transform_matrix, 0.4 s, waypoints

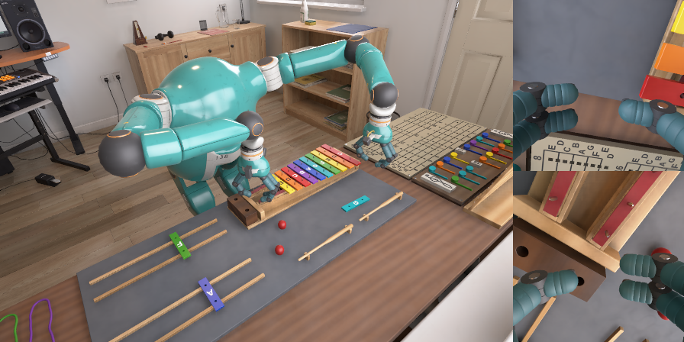R 402 -102 92, 1 0 -100, 86 51 1, 31, tips 0 -25 130, 12 24 131, -12 24 131. L 530 289 86, -1 0 -100, -100 -7 1, 31, tips 0 24 129, 12 -23 130, -12 -24 130. Base. Camera 956 -511 662, -66 49 -57, 64 77 -7
right matrix: -0.515 0.857 0.006 0.402 0.857 0.515 0.003 -0.102 0.000 0.007 -1.000 0.092; gripper: 0.031; thumb: 0.000 -0.025 0.130; index: 0.012 0.024 0.131; middle: -0.012 0.024 0.131
left matrix: 0.075 -0.997 -0.008 0.530 -0.997 -0.075 0.003 0.289 -0.003 0.008 -1.000 0.086; gripper: 0.031; thumb: 0.000 0.024 0.129; index: 0.012 -0.023 0.130; middle: -0.012 -0.024 0.130
base: 0.000 0.000 0.000

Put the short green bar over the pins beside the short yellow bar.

right matrix: 0.164 0.986 0.006 0.408 0.986 -0.164 -0.005 -0.175 -0.004 0.006 -1.000 0.081; gripper: 0.032; thumb: 0.000 -0.024 0.130
left matrix: -0.098 -0.995 -0.006 0.556 -0.995 0.098 -0.003 0.204 0.004 0.005 -1.000 0.057
